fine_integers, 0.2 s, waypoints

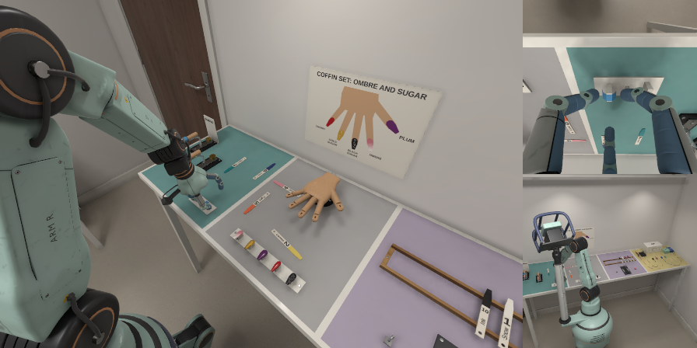R 340 195 886, 24 0 -97, 47 88 12, 60, tips 0 -27 147, 23 13 146, -53 30 146. Base. Camera 116 -322 1449, 51 55 -66, 70 -71 -6
33975,19522,88647,7243,28132,867,6020,0,-2652,14669,2301,1295,14639,-5337,3032,14611,0,0,0

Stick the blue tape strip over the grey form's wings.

33988,19506,87851,7237,28127,876,6033,0,-2671,14651,2246,1300,14645,-5284,3005,14624,3,1,0
